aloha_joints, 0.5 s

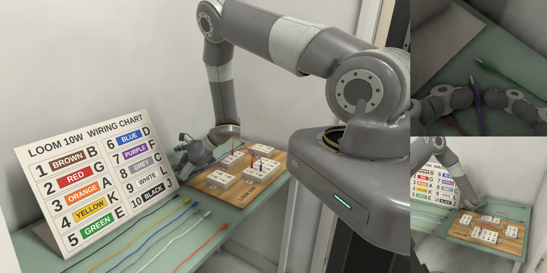R joints 65 69 -22 100 -46 -62 125, 290 -585 9, 62 -31 -72, -33 -94 13, 13, tips 0 -19 157, 30 124 157, 0 17 160, -30 123 159. Torso joints 850. Base. Camera 464 377 562, -27 -88 -38, -96 29 1
[1.126, 1.201, -0.380, 1.753, -0.806, -1.087, 2.185, 0.08, 0.000, -0.019, 0.157, 0.030, 0.124, 0.157, 0.000, 0.017, 0.160, -0.030, 0.123, 0.159, 0.850, 0.000, 0.000, 0.000]

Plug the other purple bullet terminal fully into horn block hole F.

[1.129, 1.206, -0.379, 1.747, -0.809, -1.088, 2.190, 0.00, 0.000, -0.013, 0.158, 0.030, 0.124, 0.157, 0.000, 0.009, 0.160, -0.030, 0.126, 0.156, 0.850, 0.000, 0.000, 0.000]
